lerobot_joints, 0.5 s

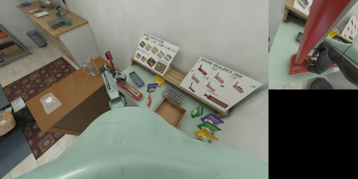R joints -17 34 63 -37 -99 90, 695 58 852, 0 0 -100, 19 -98 0, 25, tips 19 25 149, 19 88 150, 8 52 89, -13 48 80. Torso joints 680. Camera 97 -8 1644, 51 -6 -86, -12 -99 0
{"j1.pos": -17.0, "j2.pos": 33.6, "j3.pos": 63.5, "j4.pos": -37.4, "j5.pos": -99.4, "j6.pos": 90.4, "grip.pos": 22, "thumb_x.pos": 19.4, "thumb_y.pos": 25.3, "thumb_z.pos": 149.0, "index_x.pos": 19.3, "index_y.pos": 87.7, "index_z.pos": 149.9, "middle_x.pos": 8.2, "middle_y.pos": 51.8, "middle_z.pos": 89.0, "ring_x.pos": -13.4, "ring_y.pos": 48.3, "ring_z.pos": 79.6, "t1.pos": 680.0}

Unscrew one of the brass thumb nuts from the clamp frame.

{"j1.pos": -17.0, "j2.pos": 33.6, "j3.pos": 60.9, "j4.pos": -37.2, "j5.pos": -97.2, "j6.pos": 92.0, "grip.pos": 22, "thumb_x.pos": 19.6, "thumb_y.pos": 25.4, "thumb_z.pos": 149.0, "index_x.pos": 19.9, "index_y.pos": 87.7, "index_z.pos": 149.7, "middle_x.pos": 8.1, "middle_y.pos": 52.0, "middle_z.pos": 89.0, "ring_x.pos": -13.5, "ring_y.pos": 48.3, "ring_z.pos": 79.0, "t1.pos": 680.0}
